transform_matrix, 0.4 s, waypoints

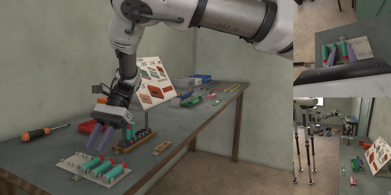R 739 114 62, 0 71 -70, 100 0 0, 30. Base. Camera 320 520 323, 52 -83 -22, -85 -53 -1
matrix: 0.002 1.000 0.003 0.739 0.703 -0.004 0.711 0.114 0.711 0.001 -0.703 0.062; gripper: 0.030
base: 0.000 0.000 0.000

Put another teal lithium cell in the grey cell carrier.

matrix: -0.001 1.000 0.007 0.743 0.709 -0.004 0.706 0.111 0.706 0.006 -0.709 0.024
